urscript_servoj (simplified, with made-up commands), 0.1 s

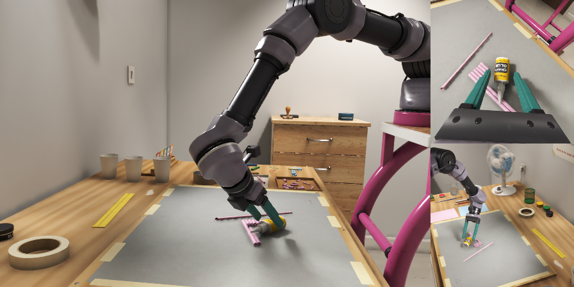R joints -36 75 1 71 -40 94 -36, 662 173 33, -45 -55 -71, -78 63 0, 53. Camera 684 1046 328, 12 -98 -14, -99 -12 2
servoj([-0.6228, 1.3146, 0.0150, 1.2327, -0.6929, 1.6380, -0.6242])
rq_move(87)

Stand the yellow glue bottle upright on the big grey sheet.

servoj([-0.6215, 1.3275, 0.0156, 1.2290, -0.6889, 1.6232, -0.6163])
